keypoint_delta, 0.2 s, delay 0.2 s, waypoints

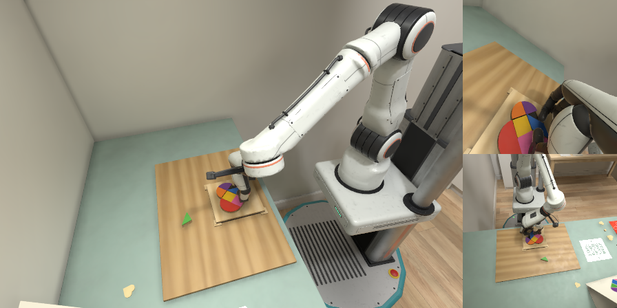R 7 621 525, -1 100 -2, -17 2 98, 7, tips 24 46 155, 26 85 157, 9 64 89, -15 61 80, -31 59 72. Base. Camera 649, -2 66 75, 100 3 0

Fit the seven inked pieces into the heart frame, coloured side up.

R500502499500500507503500493t500506498i500494498m500499501r500501500l501500500 B501500500
